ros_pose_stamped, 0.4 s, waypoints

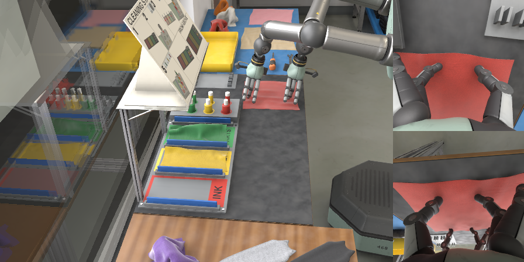R 516 82 18, 23 4 -97, -17 98 0, 63, tips 0 -41 145, 23 102 129, 0 39 146, -23 102 129. L 696 111 18, 24 5 -97, 18 -98 -1, 64, tips 0 42 145, 23 -103 129, 0 -40 147, -23 -102 130. Base. Camera 302 1888 1097, 29 -76 -58, -95 -31 -7
right_pose: {position: {x: 0.5164, y: 0.0816, z: 0.0177}, orientation: {x: -0.086, y: 0.989, z: 0.011, w: 0.118}}
right_gripper: {position: 0.0629}
right_thumb: {thumb_x: 0.0000, thumb_y: -0.0411, thumb_z: 0.1446}
right_index: {index_x: 0.0230, index_y: 0.1023, index_z: 0.1292}
right_middle: {middle_x: 0.0000, middle_y: 0.0395, middle_z: 0.1461}
right_ring: {ring_x: -0.0230, ring_y: 0.1021, ring_z: 0.1292}
left_pose: {position: {x: 0.6961, y: 0.1110, z: 0.0182}, orientation: {x: -0.988, y: -0.090, z: -0.122, w: 0.015}}
left_gripper: {position: 0.0639}
left_thumb: {thumb_x: 0.0000, thumb_y: 0.0416, thumb_z: 0.1450}
left_index: {index_x: 0.0230, index_y: -0.1028, index_z: 0.1290}
left_middle: {middle_x: 0.0000, middle_y: -0.0400, middle_z: 0.1468}
left_ring: {ring_x: -0.0230, ring_y: -0.1018, ring_z: 0.1299}
base: {forward: 0.0000, left: 0.0000, turn_left: 0.000}

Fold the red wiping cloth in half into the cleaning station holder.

right_pose: {position: {x: 0.5164, y: 0.0815, z: 0.0129}, orientation: {x: -0.087, y: 0.989, z: 0.010, w: 0.117}}
right_gripper: {position: 0.0661}
right_thumb: {thumb_x: 0.0000, thumb_y: -0.0418, thumb_z: 0.1447}
right_index: {index_x: 0.0230, index_y: 0.1026, index_z: 0.1289}
right_middle: {middle_x: 0.0000, middle_y: 0.0415, middle_z: 0.1471}
right_ring: {ring_x: -0.0230, ring_y: 0.1025, ring_z: 0.1290}
left_pose: {position: {x: 0.6957, y: 0.1113, z: 0.0122}, orientation: {x: -0.988, y: -0.090, z: -0.121, w: 0.016}}
left_gripper: {position: 0.0643}
left_thumb: {thumb_x: 0.0000, thumb_y: 0.0419, thumb_z: 0.1451}
left_index: {index_x: 0.0230, index_y: -0.1029, index_z: 0.1289}
left_middle: {middle_x: 0.0000, middle_y: -0.0399, middle_z: 0.1466}
left_ring: {ring_x: -0.0230, ring_y: -0.1029, ring_z: 0.1292}
